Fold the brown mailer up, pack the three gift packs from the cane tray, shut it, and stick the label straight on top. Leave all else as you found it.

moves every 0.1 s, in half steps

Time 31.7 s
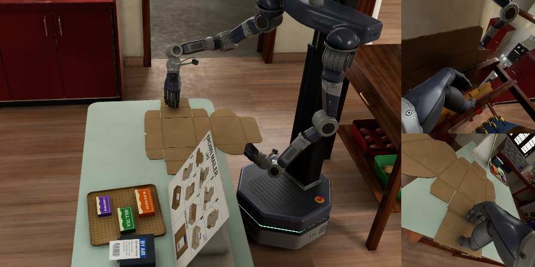C537 R479825738500600499502499400048t515516624i521578625m504578625r488578622l472580609e539778806 L544853697417534544530594484025t515473624i521433626m504432626r488432622l472430609e641804674

L485446579
L489416550499500498500
Rt498501501 L484396519497500495500e553486595
L478388501497500495500
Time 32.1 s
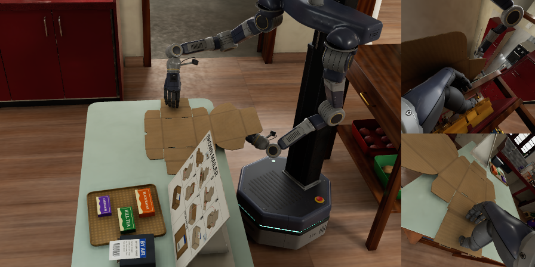C537 R479825738500600499502499400047t515516624i521579625m504578625r488578622l472580609e539778806 L541834707418537544533593482025t515473624i521433626m504433625r488432622l472430609e651803692

L467390494497498492500
Ri500498500 L451396491497496492500
L436406489496492491500
L420418488495488489500
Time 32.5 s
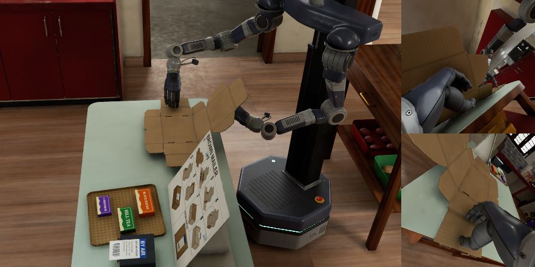C537 R480825738500600499502499400047t515516624i521578625m504578625r488578622l472580609e539778806 L529813705419545539540589480025t515473624i521433626m504433626r488433622l472430609e653802694

L407432490495486489500
L400450491495486486500
Rt498500501 L394472493494484485500
L389490493493482483500r499497500
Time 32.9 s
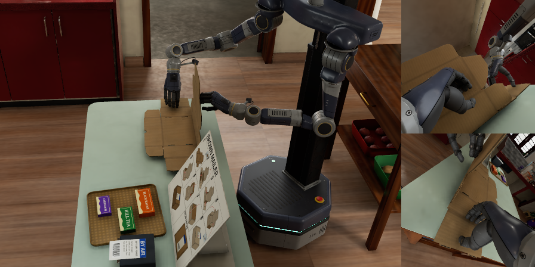C537 R480825738500600499502499400047t515516625i521577625m504578625r488578622l472580609e539778806 L507803702421555528552584482025t515473624i521433626m504433626r488435621l473430609e638804673

Ri501498501 L397508493493484483500r499496501
R501524502i501500500 L409524494493484483500
Ri500501500 L435530495495488486500r499496501
L459530498497492490500
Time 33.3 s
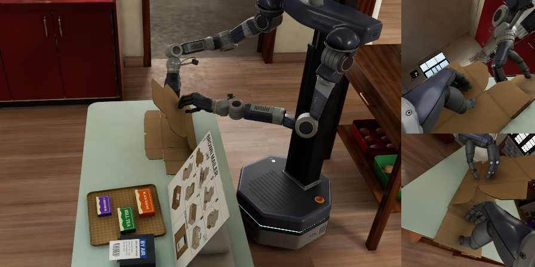C537 R479825738500600500501500400047t516516625i521577625m504578625r488578622l472580609e539778806 L490808700426564518563576485025t515473624i521433626m504433626r487431622l473430609e618798661

L479528498
L494526499r501500500
Ri500501500 L500522500499500498500r501502500
Rt498500500 Lt500504501
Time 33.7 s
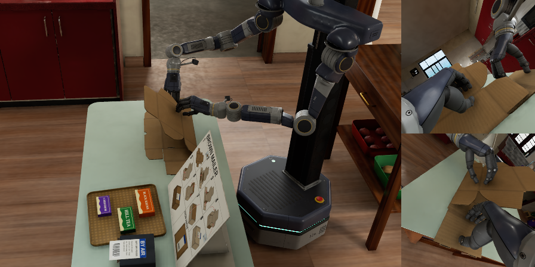C537 R480825738500600500502500400046t515516625i521578625m504578625r488578622l472580609e539778806 L489812700427566517564575486020t514468623i521433626m504433626r487431622l473430609e617799666

Lt501507502
Lt501509503
Rt499503500i500497500m500497500r500496500l500495500 L500504500t501510503
Rt500505500i500495500m500495500r500495500l500493500 L507488500500502503500t501511503
Rr500495500l500493500 L520472500502504506500t501512502
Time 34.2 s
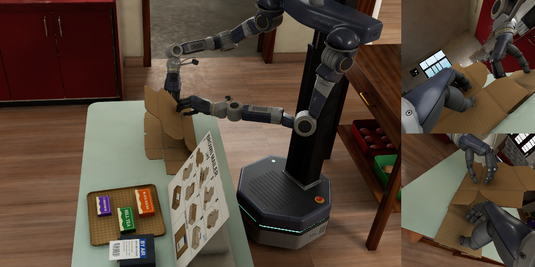C537 R479825738500600500502500400045t515516625i521577625m504576625r488575622l472576609e539778806 L489811700426565517563576485025t516473625i521433626m504433626r488432622l473430609e617799665

Ri500495500m500496500r500495500 L547466503503508510500
Ri500495500m500496500 L575466505503514515500t499501500e579522517
Ri500495500 L586476507504516516500t499496499e592524542
R504522502t499506499i500496499m500499500 L583488507506514515500t499495499
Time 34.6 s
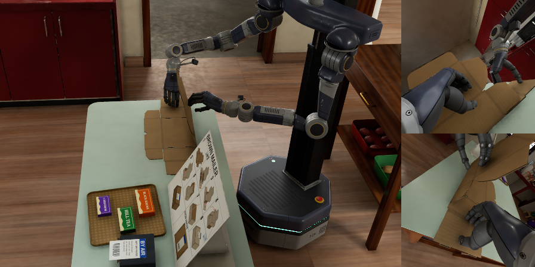C537 R479825738500600500502500400041t516516625i521574626m504571625r488570622l472572609e539778806 L504804701422557525554582482030t515478625i521433626m504433626r488432622l473430609e632803668

R504506502t500520496i500489498m500497499 L573500506505512514500t500496499
R506486501497496500500t502532492i499482496m500493498 L561508506504512509500
R511458505500488500500t503532489i499481495m500491497 L553512502503510508500
R520434510503478500500t499489503i500506501m500503501 L554512496502506506500
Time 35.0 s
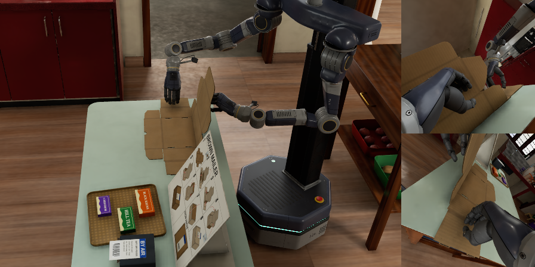C537 R480822739500600500506500400001t517545618i520558622m504564623r488570622l472572609e538777807 L517805703420550533546587481026t515474625i521433626m504433626r488432622l473430609e646804682

R529424513504466499500i501512503e473458517 L559512480502506506500
R524448510504472499500 L541510478
R510482503 L515506490
R502498499500498500500
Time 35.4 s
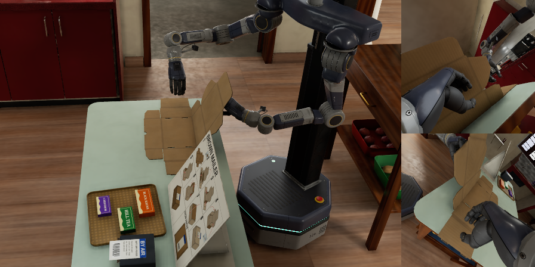C537 R484811741500600502523502403030t515524624i521569625m504570625r488570622l472572609e535771809 L525807700419547535543588481026t515474625i521433626m504433626r488432622l473430609e651803690

hold
hold
R512480503503490500500 L517502490
R523460508504476499500 L533504474501502502500
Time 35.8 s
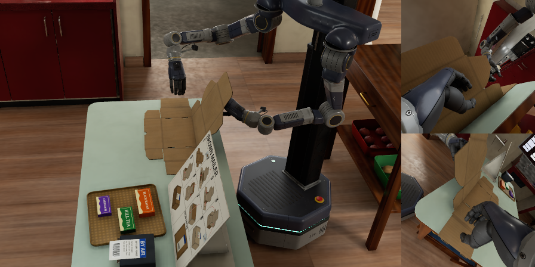C537 R485809741500600503526503404031t515524624i521570625m504570625r488570622l472572609e534770810 L526807699419548535543588480026t515474625i521433626m504433626r488432622l473430609e652803691

R532438514506462501500 L548502446501500502500
R537426518508454501500 L560498422500498500500
R525450511507468500500 L562490409498494497500
R510484503 L559482404497492495500
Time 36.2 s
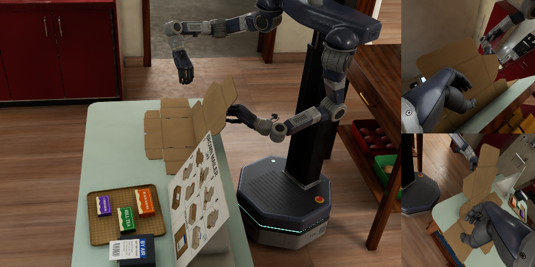C537 R491797745498600507552507415031t515524624i521570625m504570625r488570622l472572609e529763810 L538807683419548533544588481026t515474625i521433626m504433626r488432622l473430609e654801699

L554478400495490493500
L553476398494490492500
L554474397495490493500
L554474397495488493500
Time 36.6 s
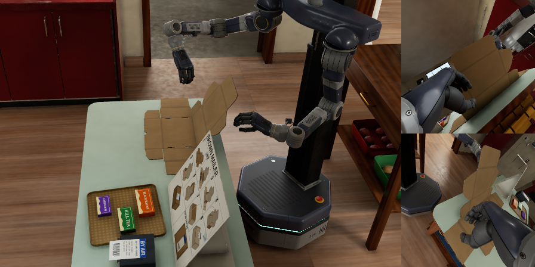C537 R491797745499600508552507415031t515524624i521570625m504570625r488570622l472572609e529763810 L551802661419553525550585482026t515474625i521433626m504433626r488432622l473430609e651801699

L553474398495488493500
L553474398495488493500
L553476398495488493500
L553476398494490492500
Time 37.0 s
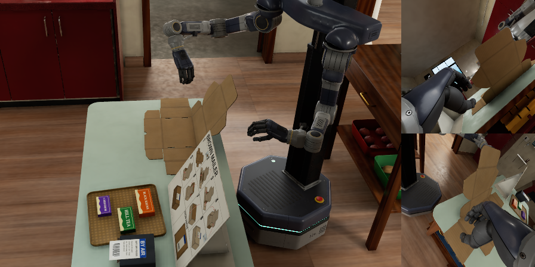C537 R491797745499600508552507415031t515524624i521570625m504570625r488570622l472572609e529763810 L562796638420558515556581484026t515474625i521433626m504433626r488432622l473430609e644803691

L554476400494490492500
L554474400495488493500
R503498500 L553474398495488493500
L548476406495490493500
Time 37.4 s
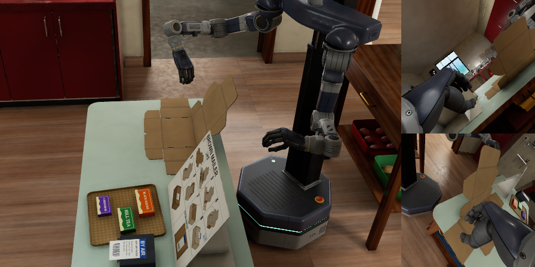C537 R491797745499600508552507415031t515524624i521570625m504570625r488570622l472572609e529763810 L574791615422563506561578486026t515474625i521433626m504433626r488432622l473430609e638804675

L531486443498494497500
hold
hold
hold
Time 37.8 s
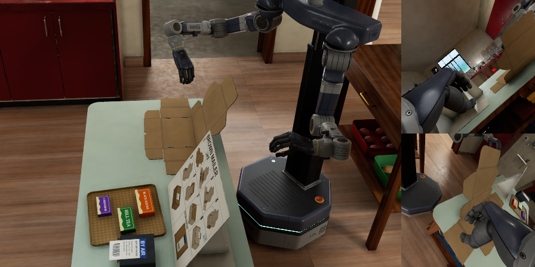C537 R491797745499600508552507415031t515524624i521570625m504570625r488570622l472572609e529763810 L578789608423564504563577486026t515474625i521433626m504433626r488432622l473430609e637803669

L501500502
hold
R502496499e498492501 L503498500
R503488500e500484503 L503488500e506490501
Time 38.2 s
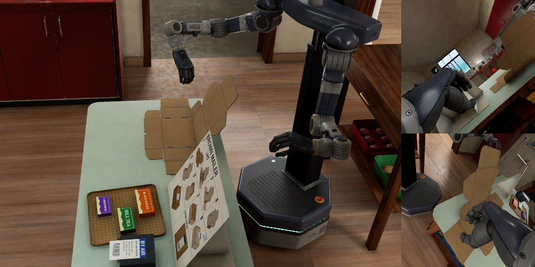C537 R491796744499600508552507415031t515524624i521570625m504570625r488570622l472572609e529762810 L578789608423564504563576486026t515474625i521433626m504433626r488432622l473430609e637803669

R501478502e498476501 L503476500e504478499
R503466500e499466498 L503466500e500468500
R503456500e499460498 L500458500e500460500
R503448500e497454500 L500450500e500458497
